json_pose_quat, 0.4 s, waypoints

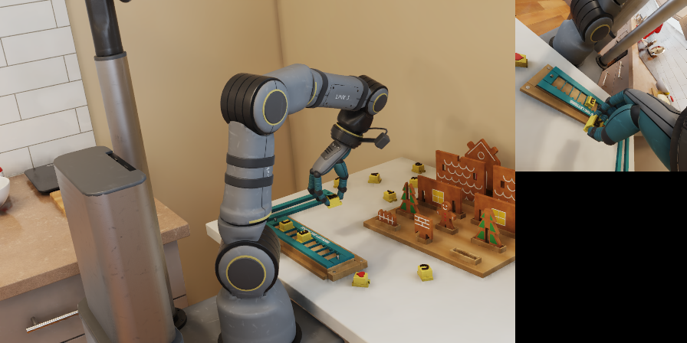R 321 121 101, 14 7 -99, -95 30 -11, 17, tips 13 24 104, 19 53 105, 3 54 105. Base. Camera -358 -873 618, 43 83 -35, 86 -50 -12
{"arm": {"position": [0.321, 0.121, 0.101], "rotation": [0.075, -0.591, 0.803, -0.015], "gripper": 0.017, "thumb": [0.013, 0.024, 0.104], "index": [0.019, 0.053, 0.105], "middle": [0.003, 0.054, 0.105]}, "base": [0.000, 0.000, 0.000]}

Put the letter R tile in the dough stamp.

{"arm": {"position": [0.253, 0.065, 0.071], "rotation": [-0.002, -0.705, 0.710, 0.003], "gripper": 0.003, "thumb": [0.015, 0.042, 0.099], "index": [0.018, 0.042, 0.101], "middle": [0.004, 0.049, 0.103]}, "base": [0.000, 0.000, -0.001]}
